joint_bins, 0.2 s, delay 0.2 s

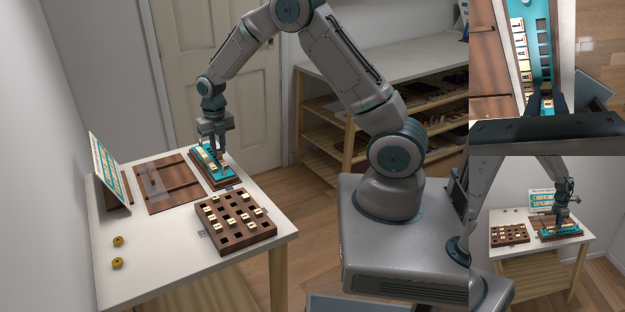R joints 17 33 -6 101 5 46 -152, 543 -190 78, 1 1 -100, -80 -60 -1, 18. Torso joints 520. Base. Camera 243 714 615, 23 -83 -51, -97 -22 -8

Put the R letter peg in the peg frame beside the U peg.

129 132 129 129 128 123 128 0 128 128 128 128
